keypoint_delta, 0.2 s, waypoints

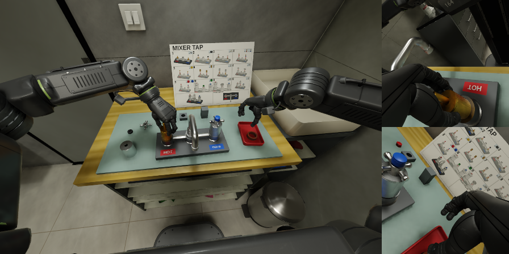R 210 332 341, 0 100 0, -39 0 92, 49, tips 12 8 105, 20 70 106, 6 70 105, -8 34 56, -18 33 50. L -90 343 296, 0 100 0, -83 0 56, 30, tips 12 -15 105, 21 -58 106, 5 -58 106, -8 -34 55, -18 -33 50. Base. Head -6 48. Camera 445, 0 74 67, 100 0 0

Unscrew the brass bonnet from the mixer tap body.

R500500501501501495498501504t500499500i500500500m500500500r500500499l500500500 L499501501514500491486500511t501482497i499507497m500507497r500500497l501499497 B500500500
